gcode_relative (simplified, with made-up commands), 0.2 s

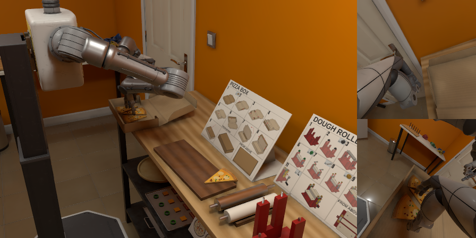R 377 109 65, -2 -1 -100, 8 100 -1, 82, tips 11 1 133, 26 100 135, 7 100 135, -10 44 71. L 579 328 146, 8 -16 -98, -96 -26 -4, 0, tips 22 -47 87, 18 -52 135, 7 -48 81, -11 -43 71. Base. Camera -99 -1467 810, 39 81 -44, 90 -43 0

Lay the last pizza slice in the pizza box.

T1 G91 G1 X17.5 Y-32.3 Z10.6 A-5.4 B2.6 C0.2 S84.6
T2 G91 G1 X0.4 Y0.4 Z-0.4
